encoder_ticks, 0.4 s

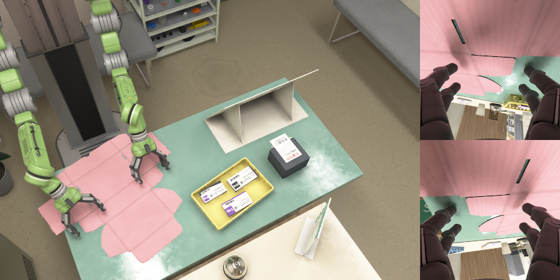R joints 2 14 29 52 42 -78 -92, 693 -142 882, 50 30 -81, -34 93 13, 105, tips 18 -61 146, 18 60 147, -18 60 147, -18 -60 147. L joints -8 1 20 84 20 -82 -47, 621 137 881, 58 -2 -81, -15 98 -13, 106, tips 17 62 146, 18 -60 146, -18 -60 146, -18 60 146. Torso joints 774. Base. Camera 1343 -23 2266, -46 26 -85, 46 89 3
2075,2203,2378,2644,2531,1166,1004,105,18,-61,146,18,60,147,-18,60,147,-18,-60,147,1958,2055,2270,3006,2274,1118,1509,106,17,62,146,18,-60,146,-18,-60,146,-18,60,146,774,0,0,2048

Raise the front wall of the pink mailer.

2059,2128,2420,2701,2528,1130,1055,104,18,-61,146,18,60,146,-18,60,146,-18,-60,146,1934,2028,2280,3028,2281,1102,1536,104,19,59,147,18,-60,146,-18,-60,146,-18,60,146,773,0,0,2048
